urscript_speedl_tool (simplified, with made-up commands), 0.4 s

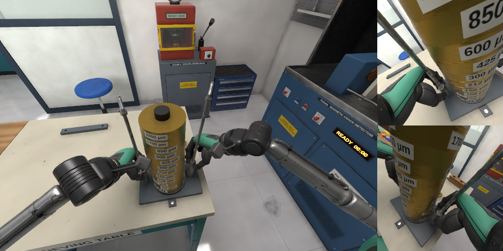R 24 421 281, -31 94 -14, -57 -6 82, 12, tips 16 31 124, 23 60 125, 6 57 125, -10 43 56, -22 42 51. L -133 431 249, 24 97 7, 16 3 -99, 12, tips 16 -33 124, 25 -62 126, 7 -59 125, -10 -43 56, -22 -42 51. Base. Camera 1310, 1 68 73, 100 -2 0

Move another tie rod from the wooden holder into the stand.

right: speedl(in_tool([0.000, 0.000, 0.000, 0.00, 0.00, 0.00]), a=5)
right: rq_move(255)
right: set_thumb([0.000, 0.000, 0.000])
right: set_index([0.000, 0.000, 0.000])
right: set_middle([0.000, 0.000, 0.000])
right: set_ring([0.000, 0.000, 0.000])
right: set_little([0.000, 0.000, 0.000])
left: speedl(in_tool([0.000, -0.004, 0.000, -0.15, 0.03, 0.61]), a=5)
left: rq_move(255)
left: set_thumb([0.000, 0.000, 0.000])
left: set_index([0.000, 0.000, 0.000])
left: set_middle([0.000, 0.000, 0.000])
left: set_ring([0.000, 0.000, 0.000])
left: set_little([0.000, 0.000, 0.000])
set_base([0.000, 0.000, 0.000])
